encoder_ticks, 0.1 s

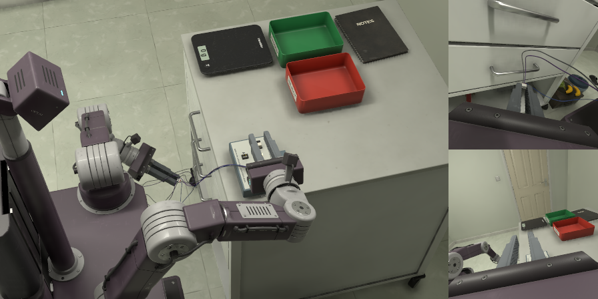R joints -2 18 95 78 83 68, 424 77 905, 0 97 -24, 100 0 0, 23. L joints 91 111 51 52 77 16, 257 428 307, 77 -49 -41, -53 -85 1, 10. Torso joints 441. Camera 142 -792 2083, 13 59 -80, 97 -23 -1
2031,2248,3132,2933,2994,2821,23,3081,3306,2629,2639,2922,2230,10,441

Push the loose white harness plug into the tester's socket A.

2031,2248,3131,2933,2994,2822,23,3088,3235,2698,2668,2880,2244,0,441
